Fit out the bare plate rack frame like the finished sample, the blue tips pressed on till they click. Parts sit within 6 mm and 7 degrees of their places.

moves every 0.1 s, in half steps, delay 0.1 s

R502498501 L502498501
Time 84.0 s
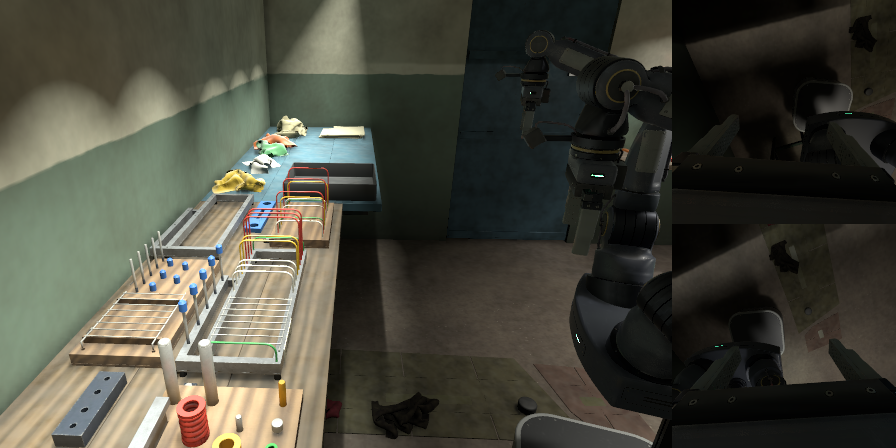C523 R633564562500600500534500594110e698534528 L594574409500600500533500594110e668537401

R502496501 L502496501
R503486499e500486500 L503486499e500486500
R503472499e502472501 L503472499e502470501
R503460499e500460500 L503460499e500460500
R502452501e496458499 L502450501e498458499
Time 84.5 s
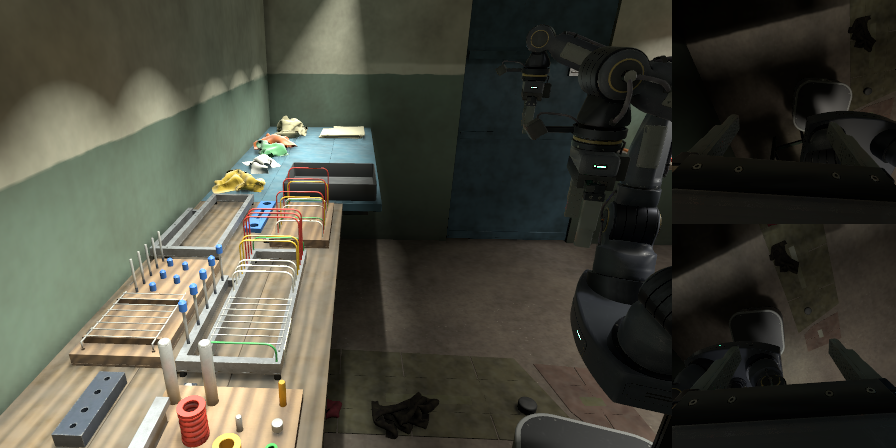C523 R633560562500600500534500594110e697531528 L594570409500600500533500594110e668534401

R502450501e496458499 L502450501e496458499
R502450501e496458499 L502450501e498458499
R501456498e498460499 L503456499e500458500
R503458499e500460500 L503458499e500460500
R502460501e502458501 L502460501e500458500
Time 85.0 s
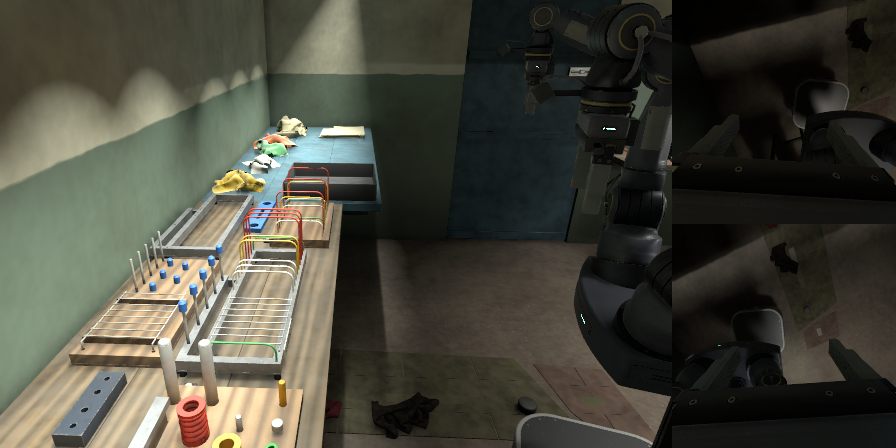C523 R633546561500600500534500594110e697517527 L594556409500600500533500594110e668521401

R502460501e502458501 L502460501e500458500
R502458501e502458501 L502458501e500458500
R502458501e500458500 L503456499e500458500
R502458501e500460500 L503458499e500460500
R503458499e500460500 L503460499e500460500
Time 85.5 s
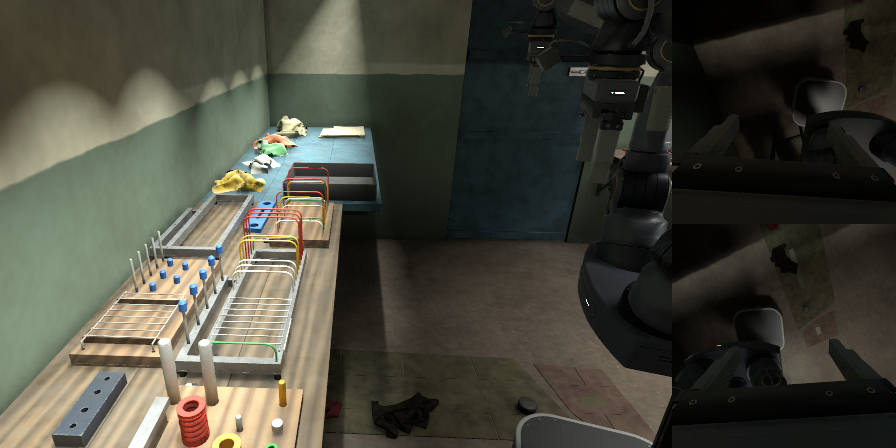C523 R633535562500600500534500594110e697506528 L594544409500600500533500594110e668509401

R503460499e502458501 L502460501e500458500
R502468501e506458500 L502468501e504458501
R502478501e506466500 L502478501e504466501
hold
hold
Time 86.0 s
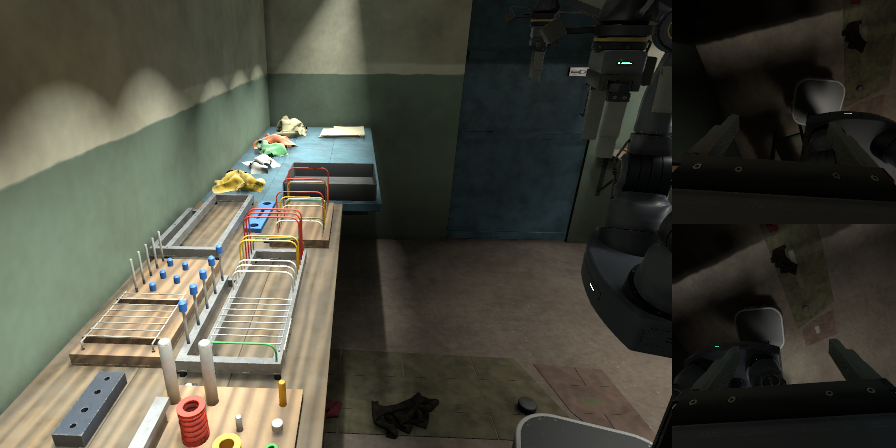C523 R633528562500600500534500594110e698497528 L594538409500600500533500594110e668500401

hold
hold
hold
B501500501
B507501503
B517501507
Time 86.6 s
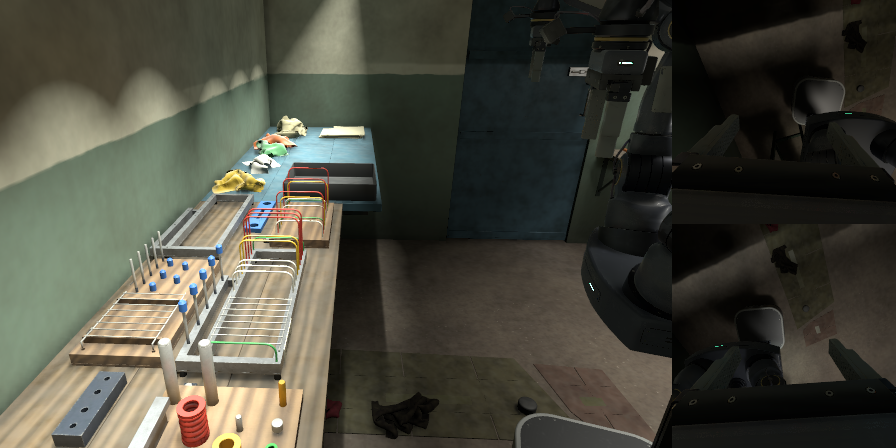C523 R632528562500600500533500594110e696497528 L593538409500600500533500594110e668501401

B528502513
B537503518
B547505522
B554505525
B559506528
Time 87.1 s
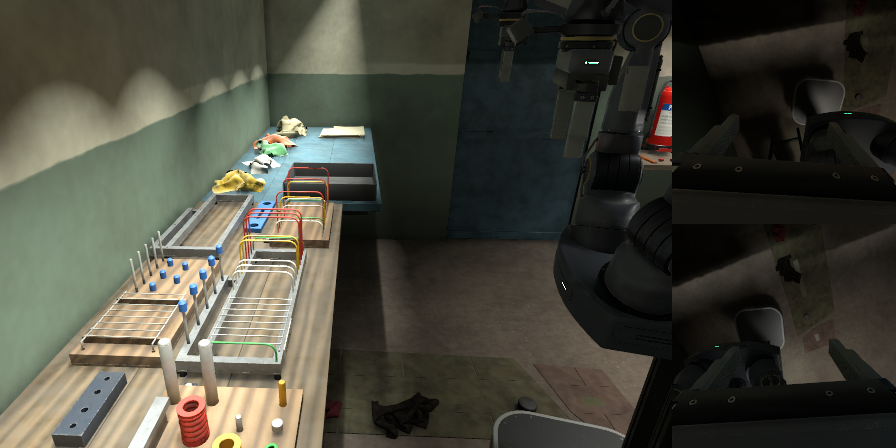C523 R604528562500600500527500596110e671497533 L577538407500600500526500596110e651501405

B563506529
B567507531
B567507531
B567507532
B562506529
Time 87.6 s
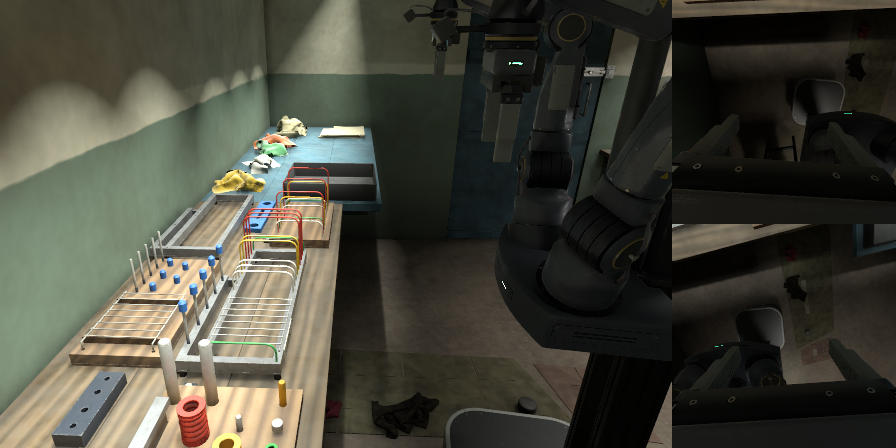C523 R563528559500600500516500599110e637497537 L551538402500600500516500599110e629501408

B559506527
B554505525
B547504522
B537503518
B528503513
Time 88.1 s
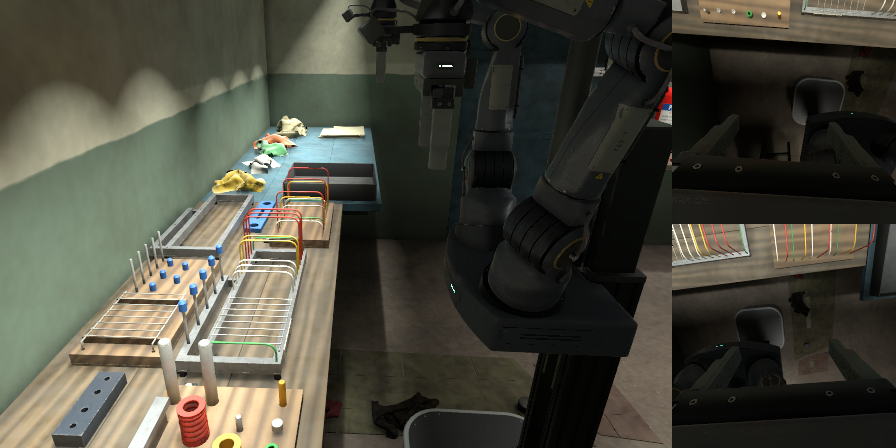C523 R524528552500600500506500600110e596497538 L528538395500600500506500600110e603501408

B517502508
B507500503
B509499501
B520498500
B535497500
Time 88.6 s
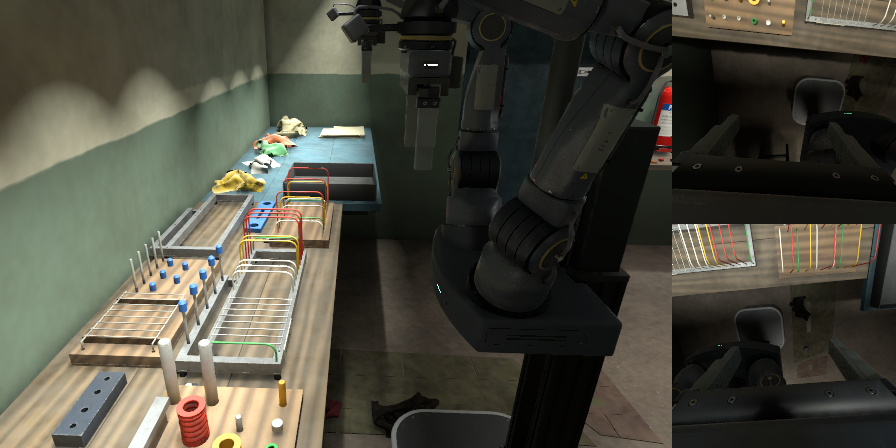C523 R517527551499600500505500600110e587497538 L524537394499600500505500600110e596501408

B546497500
B555496500
B559496500
B558496500
B556496500
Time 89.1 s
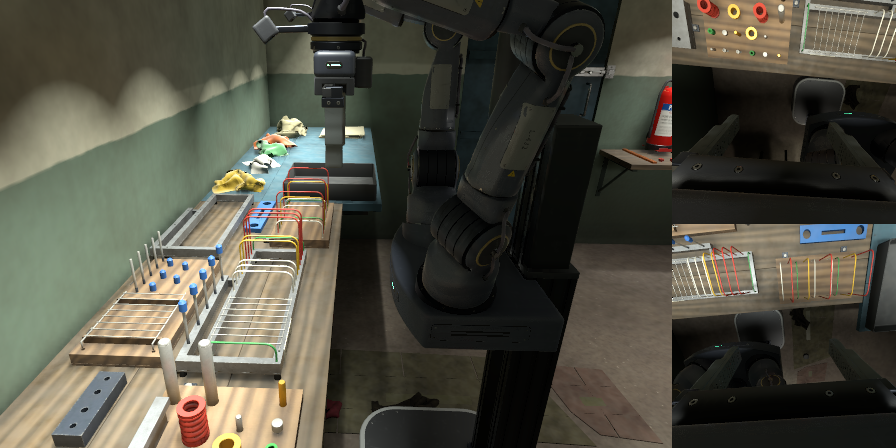C523 R486528555500600500505500600110e558497541 L493538398500600500505500600110e567501412

B548496500
B537497500
B524498500
hold
hold
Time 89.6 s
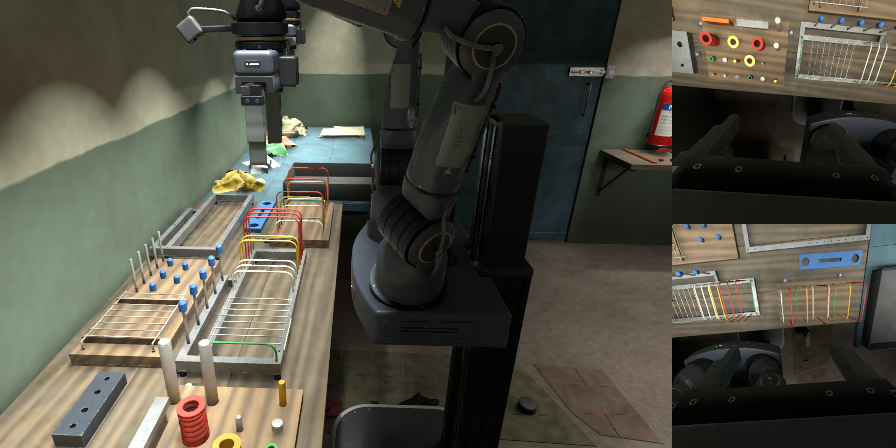C523 R468528557500600500505500600110e542497544 L475538400500600500505500600110e550501414

hold
hold
hold
hold
hold
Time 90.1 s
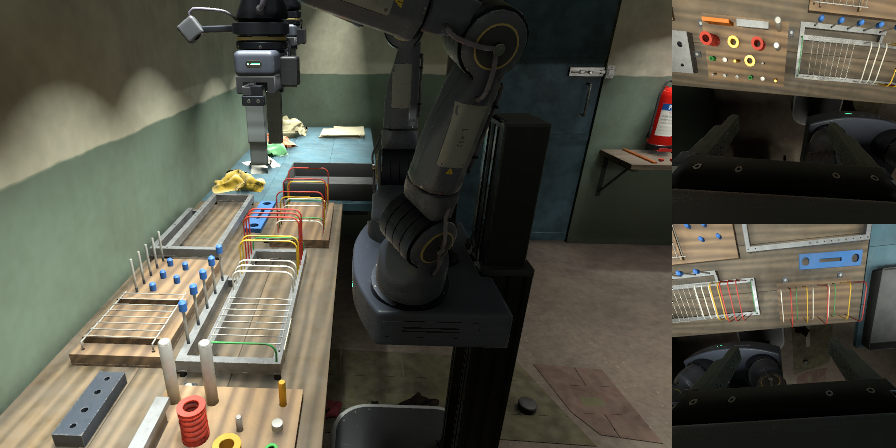C523 R469528557500600500505500600110e541497543 L476538400500600500505500600110e550501414

hold
R503498499
R496498494503500503500
R484496486509502505500
R469492474514504509500e488498474
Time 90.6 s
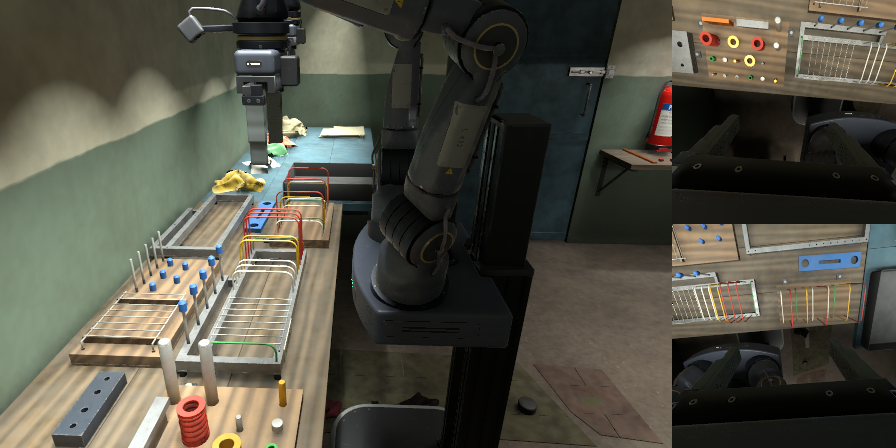C523 R467528556498600503505497600110e541497541 L476538400500600500505500600110e550501414

R457490461519506513500e487500467
R442492449521504518500e482500457
R431496434524504522500e475502446
R419504421526504522500e469506439
R409514406525500524500e460510434
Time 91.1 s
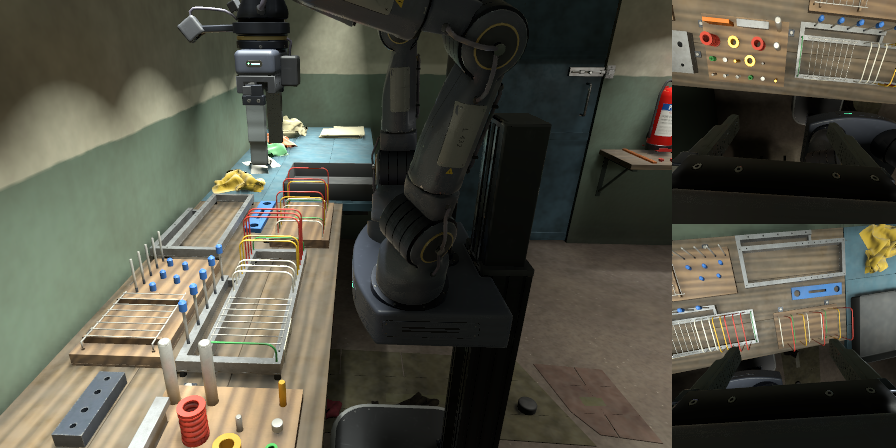C523 R453526542484596521511480597110e536497532 L476538400500600500505500600110e550501414

R400530390523498525500e453516431
R394548377518494526500e446522433
R391568368512492526500e440530433
R397590364505490521500e434536437
R404612358500488517500e430544442
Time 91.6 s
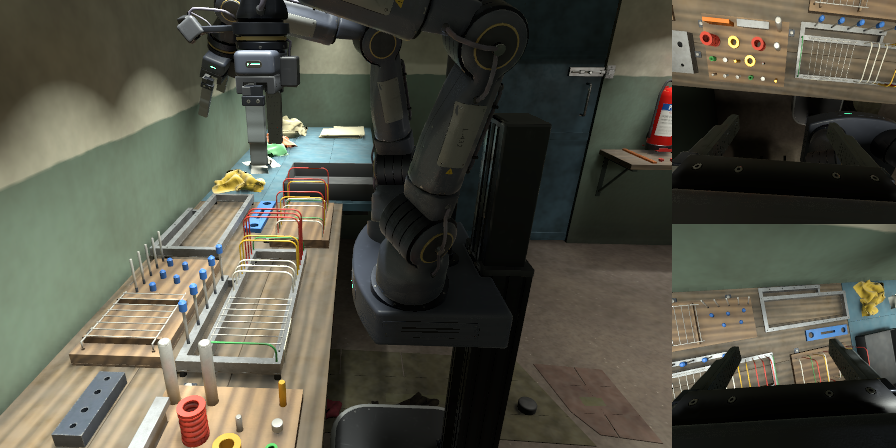C523 R422542506462585536513467593110e518505510 L476538400500600500505500600110e550501414

R415628360493488514500e427548449
R432638366486488510500e430552459
R449644374481488506500e432554466 L503498503
R463640386478490502500e437554474
R477636395475494499500e439554480
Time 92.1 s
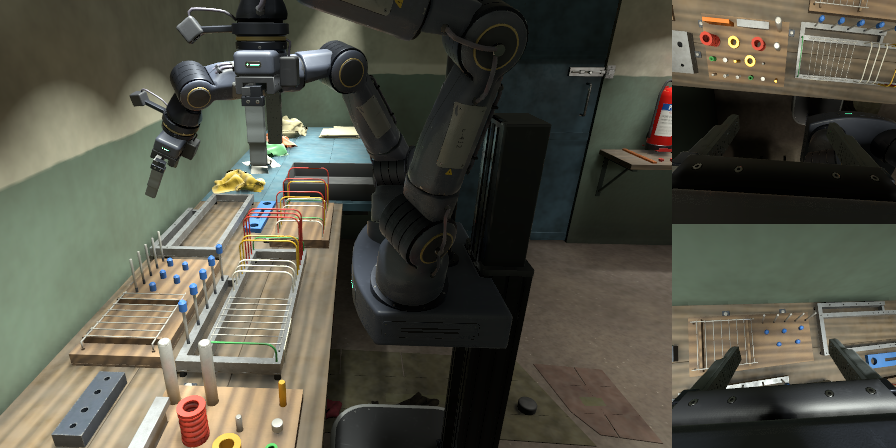C523 R404580471453586522506479598110e499519498 L476538400500600500505500600110e550501414

R488618410475496497500e447548487
R498602425476498495500e456544492
R503582441479500494500e463538495
R505560457484500496500e474530497
R504538472488500498500
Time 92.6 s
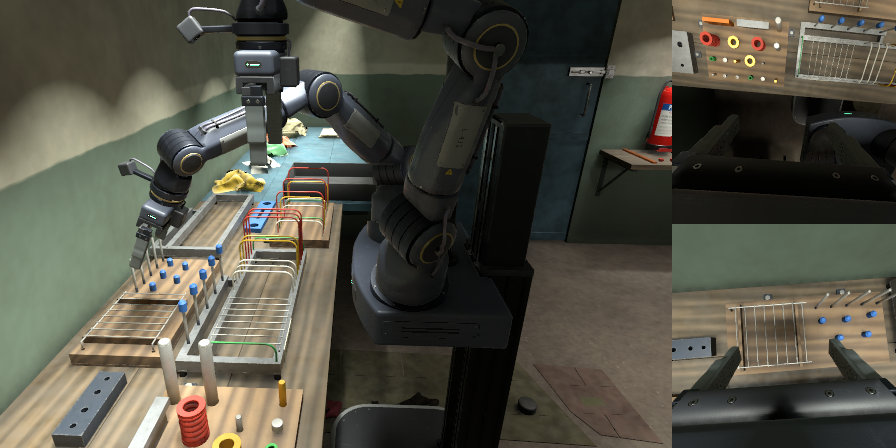C523 R403604453457590506505496600110e489529496 L476538400500600500505500600110e550501414

R504516489
R503504499
hold
hold
hold
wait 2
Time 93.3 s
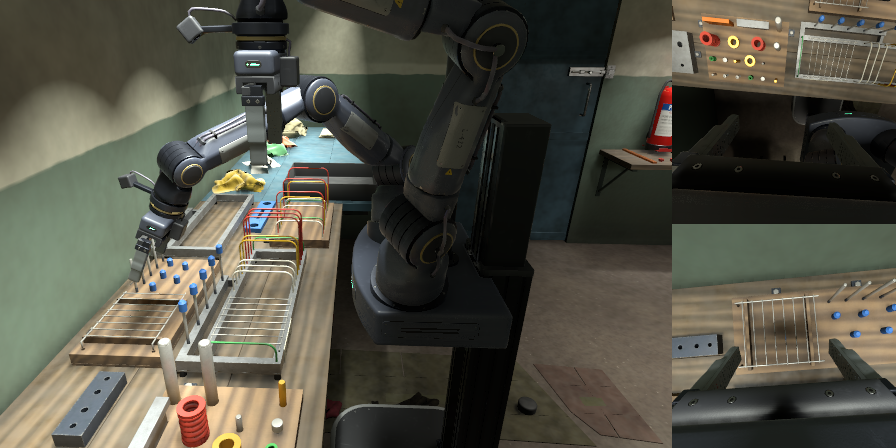C523 R403608450457590502505500600110e487532495 L476538400500600500505500600110e550501414

R505496504
R505494504
R503496503
hold
hold
R502524501500500500460 L499498504503506503500
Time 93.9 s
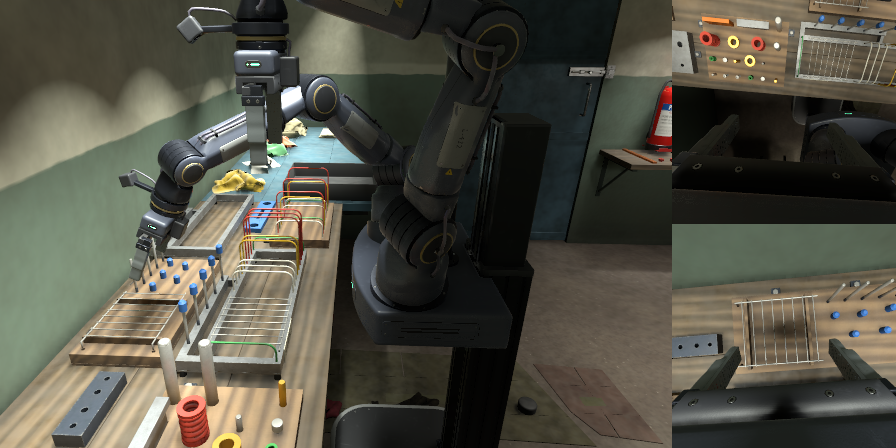C523 R403608450457590502505500600110e487531496 L476538400500600500505500600110e550501414

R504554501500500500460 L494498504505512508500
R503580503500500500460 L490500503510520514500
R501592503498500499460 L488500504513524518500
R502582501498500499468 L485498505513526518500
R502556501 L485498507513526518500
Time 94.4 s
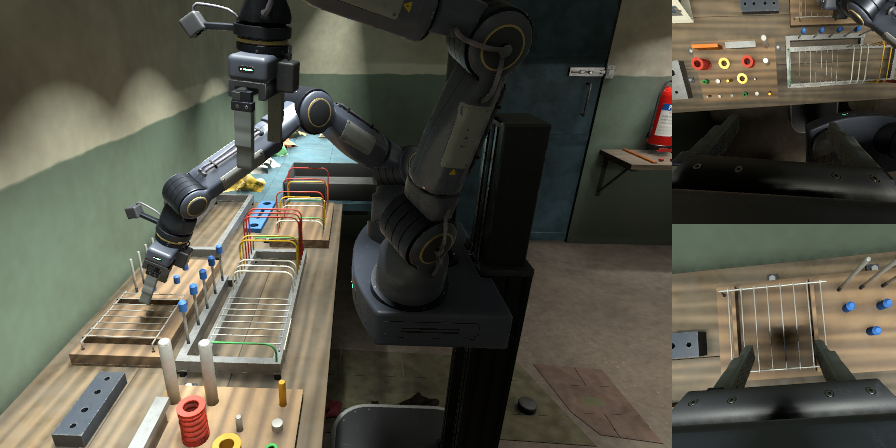C523 R403628450458591502505500600060e484539492 L472538400489599510524492597110e552501415

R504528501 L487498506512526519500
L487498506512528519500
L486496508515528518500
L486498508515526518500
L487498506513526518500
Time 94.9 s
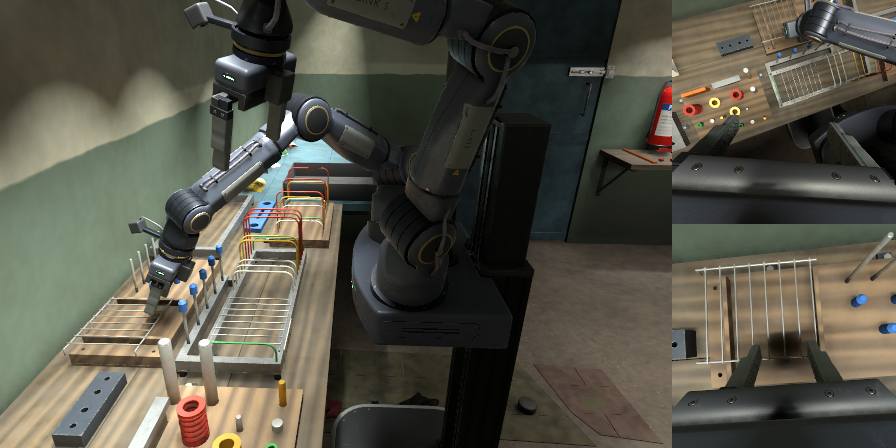C523 R404632450458591502505500600057e483541491 L468538401477593527549487586110e552501414

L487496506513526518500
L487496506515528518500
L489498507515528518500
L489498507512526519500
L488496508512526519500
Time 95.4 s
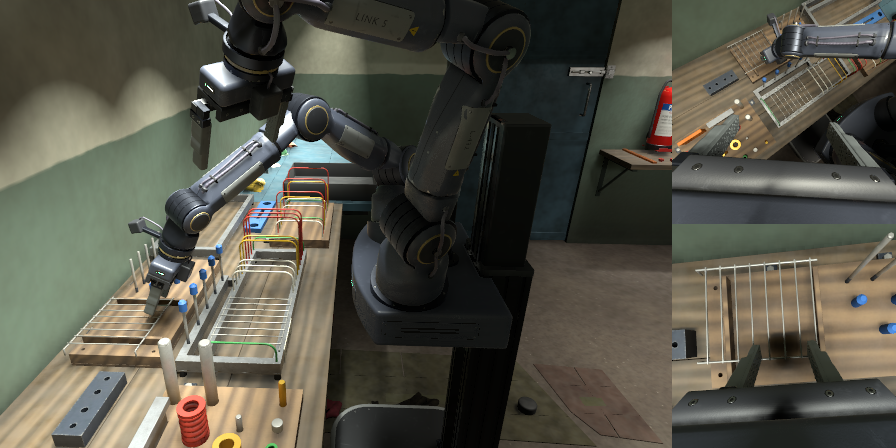C523 R404632450458591502505500600057e483541491 L464537402471584545571487569110e549501412

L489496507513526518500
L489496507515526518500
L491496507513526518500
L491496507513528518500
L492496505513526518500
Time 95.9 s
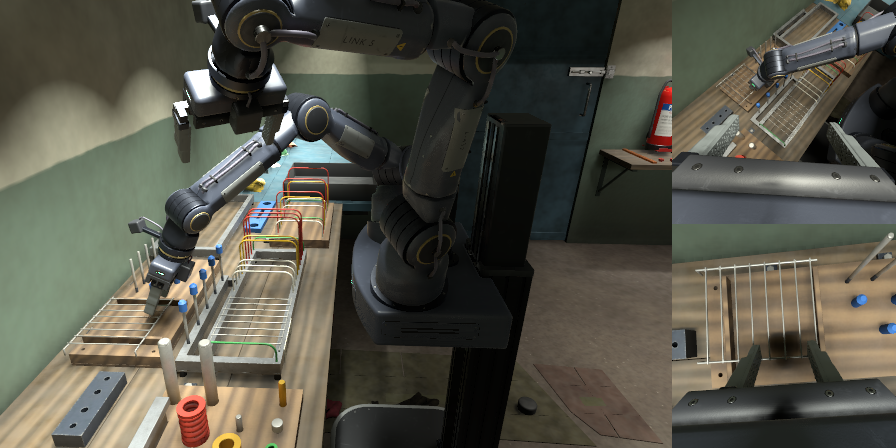C523 R404632450458591502505500600057e483541491 L460537404472572563588494547110e542501410

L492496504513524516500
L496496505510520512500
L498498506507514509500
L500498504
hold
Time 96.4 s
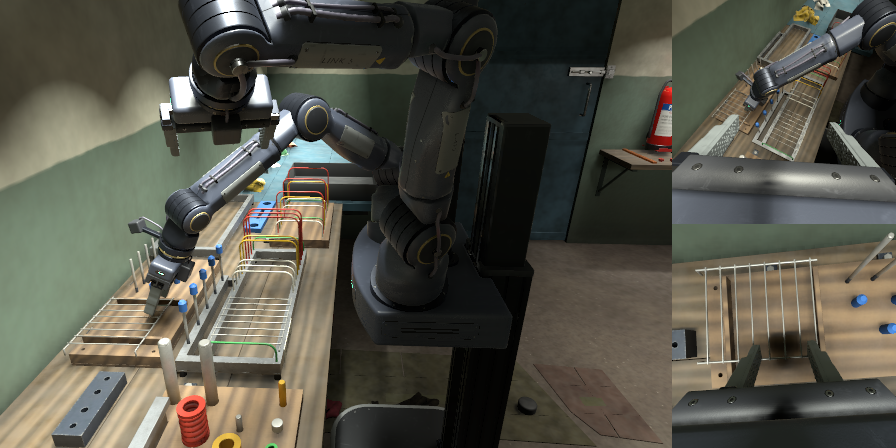C523 R404632450458591502505500600057e483541491 L458536404475564573595500532110e537502407

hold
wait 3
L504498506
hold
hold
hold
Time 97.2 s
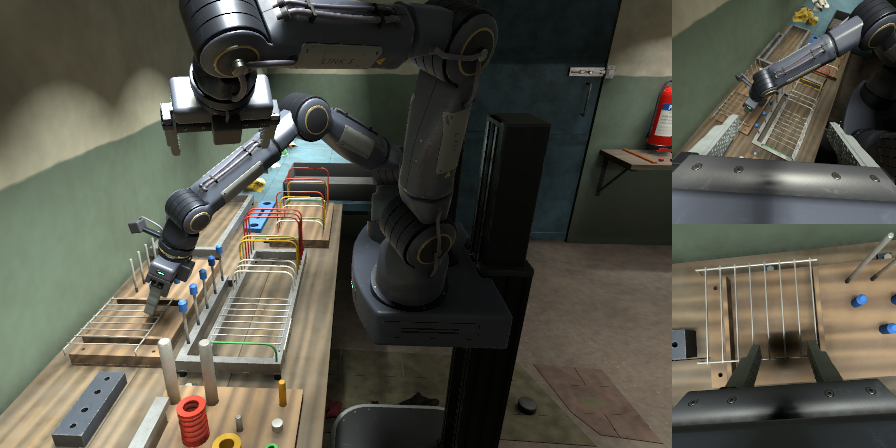C523 R404632450458591502505500600057e483541491 L459536405475564573595500532110e537502407

R497500503500500496500
R490500503500500489500
R486500503499502485500 L503498503
R484500503499502480500
R484500503499502480500
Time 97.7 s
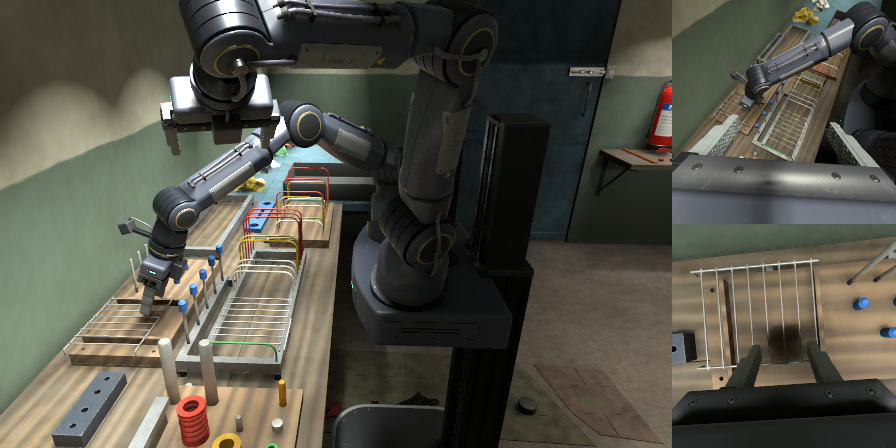C523 R400632450468595502506500600057e477547493 L459536405475564573595500533110e537502407

R488502504498500482500
R494512504
R501524503
R503526503
R501524503
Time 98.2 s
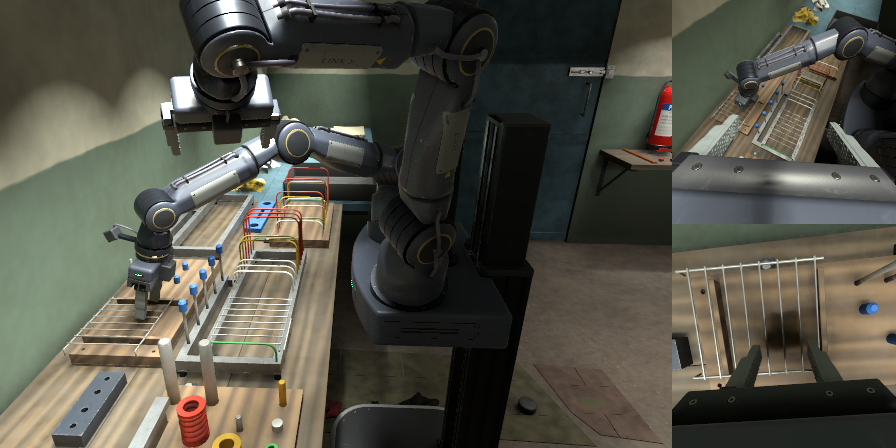C523 R399637450476597501506500600057e473555494 L459536404475564573595500533110e537502408

R501518503
R502508501
R502500501
hold
R503498503500500500460
R503498503500500500460
R502498501500500500460
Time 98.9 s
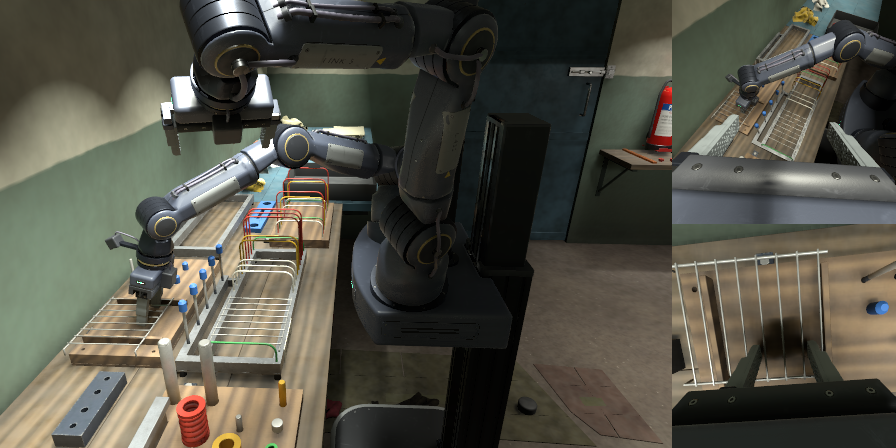C523 R399640451476597501506500600057e473557494 L459536405475564573595500533110e537502408

R502498501
R503498503500500500460
R503498503500500500490
R501494503500500500490
R501474503500500500490
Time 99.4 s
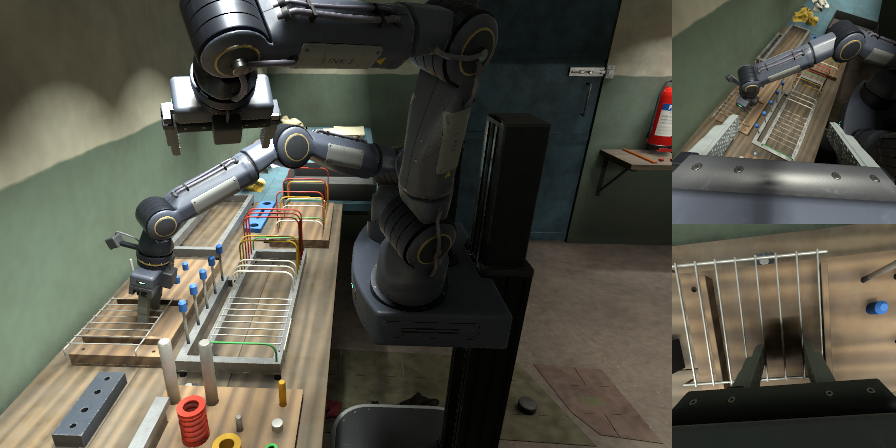C523 R399640451476597501506500600046e473557494 L459536405475564573595500533110e537502408

R502448505
R505422517
R508410537
R509418563
R508440582
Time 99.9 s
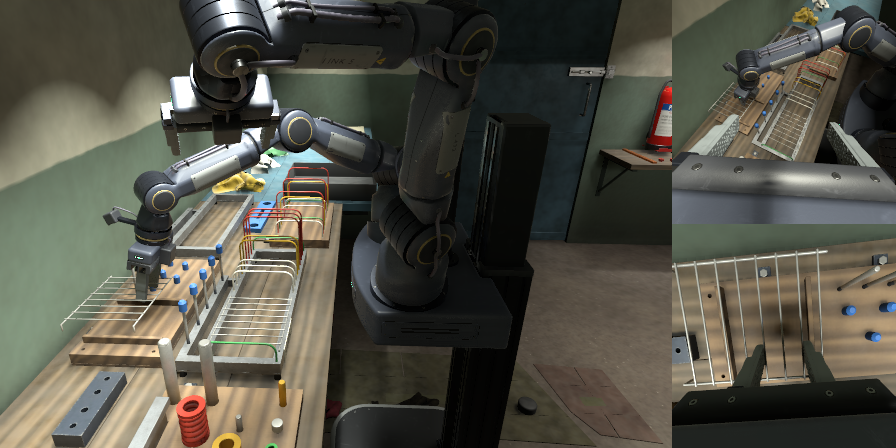C523 R399622456476597501506500600046e476542500 L459536404475564573595500532110e537502408

R509462597
R512478605
R513492607
R513496607
R513498609
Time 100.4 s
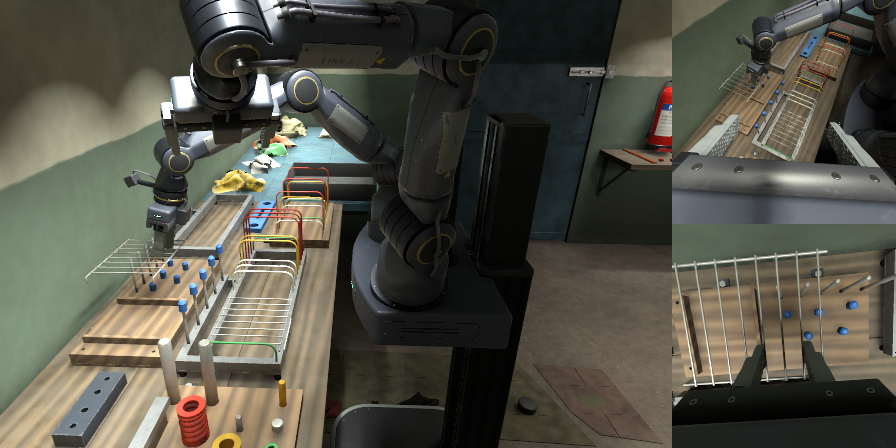C523 R401616483476597501506500600046e480527518 L459536405475564573595500532110e537502407

R512498607499500502500
R510498610
R511498609
R512502607502500501500
R513506607
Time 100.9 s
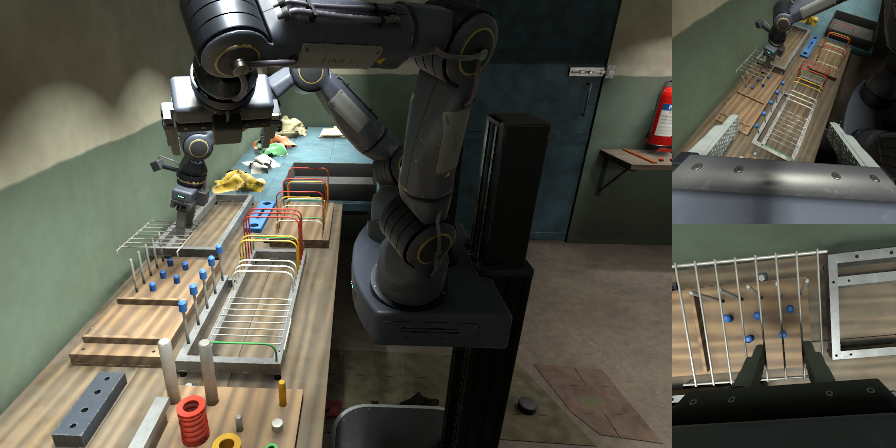C523 R404616512475597501505500600046e484520536 L459536405475564573595500532110e537502407

R513510609
R512516607
R510524604
R510528600499500502500
R512532600
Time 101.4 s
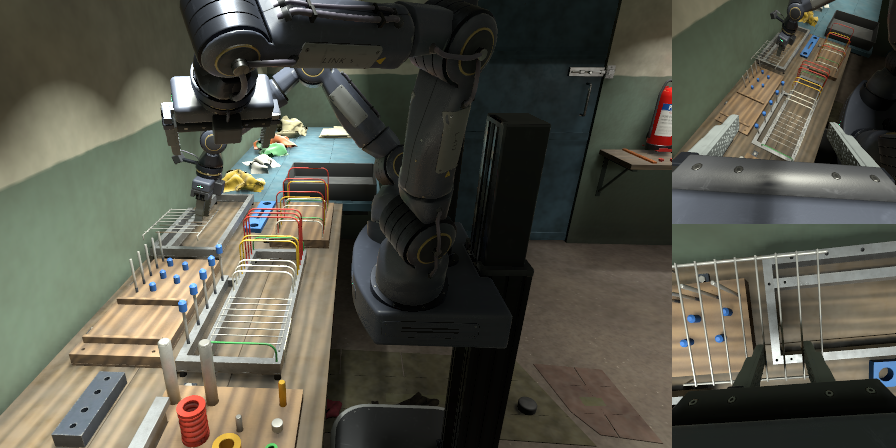C523 R406621540475597501505500600046e486520551 L459536405475564573595500532110e537502407

R512534600
R510538600
R509540591
R508540565
R507536539
